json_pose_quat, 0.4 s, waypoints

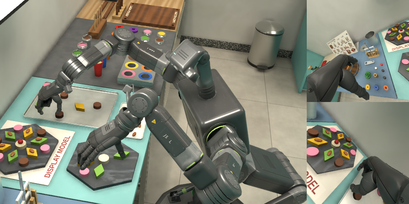R 675 -237 76, 0 0 -100, 99 -14 0, 31, tips 15 15 124, 15 79 125, 6 43 74, -10 40 66, -22 39 60. L 546 288 300, 0 0 -100, -100 0 0, 96, tips 15 12 123, 21 -106 124, 4 -106 125, -13 -107 122, -28 -104 102. Base. Camera 687 1130 1139, -25 -76 -60, -96 26 7
{"right": {"position": [0.675, -0.237, 0.076], "rotation": [0.003, -0.754, -0.657, 0.000], "gripper": 0.031, "thumb": [0.015, 0.015, 0.124], "index": [0.015, 0.079, 0.125], "middle": [0.006, 0.043, 0.074], "ring": [-0.010, 0.040, 0.066], "little": [-0.022, 0.039, 0.060]}, "left": {"position": [0.546, 0.288, 0.300], "rotation": [0.001, 0.707, -0.707, 0.000], "gripper": 0.096, "thumb": [0.015, 0.012, 0.123], "index": [0.021, -0.106, 0.124], "middle": [0.004, -0.106, 0.125], "ring": [-0.013, -0.107, 0.122], "little": [-0.028, -0.104, 0.102]}, "base": [0.000, 0.000, 0.000]}

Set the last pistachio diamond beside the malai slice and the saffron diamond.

{"right": {"position": [0.714, -0.361, 0.063], "rotation": [0.002, -0.842, -0.539, -0.002], "middle": [0.006, 0.043, 0.073], "ring": [-0.010, 0.040, 0.065], "little": [-0.021, 0.039, 0.060]}, "left": {"position": [0.546, 0.287, 0.300]}}
